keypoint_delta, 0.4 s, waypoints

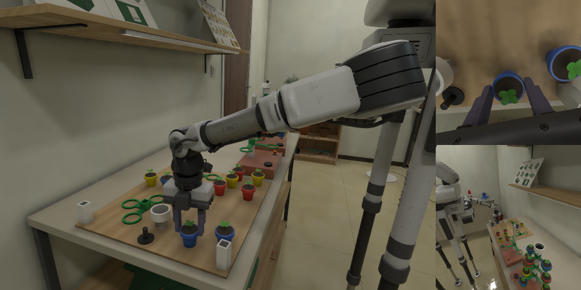R -67 379 515, 0 100 0, 97 0 -25, 49. Base. Camera 434, 0 30 95, 100 -1 0

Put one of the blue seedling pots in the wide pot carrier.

R504470511505500498496500501 B501501500
